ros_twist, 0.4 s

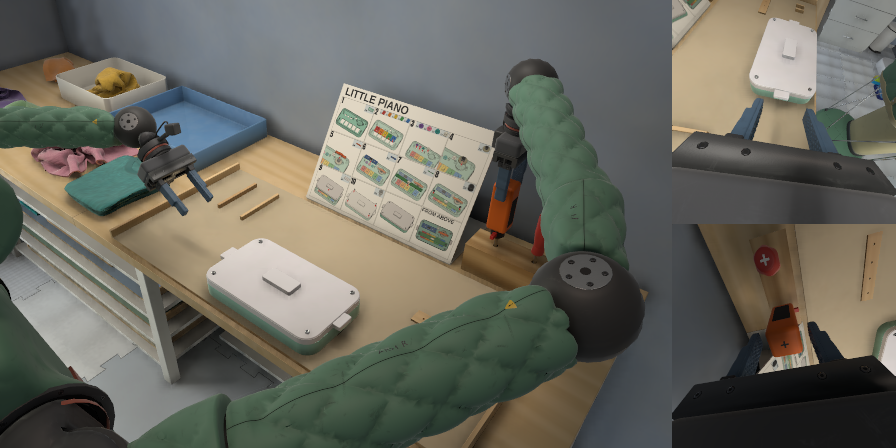R 949 -231 218, 0 -1 -100, -100 -6 0, 64. L 560 272 141, 5 -82 -57, -100 -6 0, 56. Camera 33 -596 802, 60 54 -59, 67 -74 1

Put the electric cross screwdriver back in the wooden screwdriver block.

right_twist: {linear: {x: -0.094, y: -0.007, z: 0.102}, angular: {x: 0.00, y: 0.00, z: 0.00}}
right_gripper: {position: 0.064}
left_twist: {linear: {x: 0.000, y: -0.001, z: 0.000}, angular: {x: 0.00, y: 0.00, z: 0.00}}
left_gripper: {position: 0.056}
